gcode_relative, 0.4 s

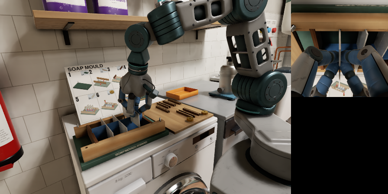R 448 194 111, 33 -3 -95, 74 63 23, 2, tips 0 -10 156, 11 0 156, 0 11 156, -10 0 156. Base. Camera 7 466 327, 76 -57 -30, -61 -79 -7

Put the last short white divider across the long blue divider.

G91 G1 X0.4 Y-0.1 Z-4.9 A0.0 B0.0 C0.0 S0.0
M100 (index) 0.4 1.0 0.7
M100 (ring) 0.0 1.0 0.0
